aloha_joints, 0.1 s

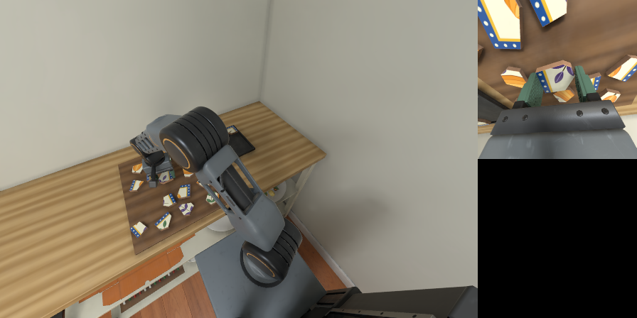R joints -23 34 94 0 52 31, 514 191 57, 0 0 -100, 14 99 0, 57. Torso joints 462. Base. Camera 7 128 646, 56 -33 -76, -51 -86 0
[-0.398, 0.596, 1.642, 0.000, 0.902, 0.538, 0.60, 0.462, 0.000, 0.000, 0.000]

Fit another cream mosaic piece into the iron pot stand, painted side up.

[-0.289, 0.570, 1.664, -0.001, 0.908, 0.412, 0.56, 0.462, 0.000, 0.000, 0.000]
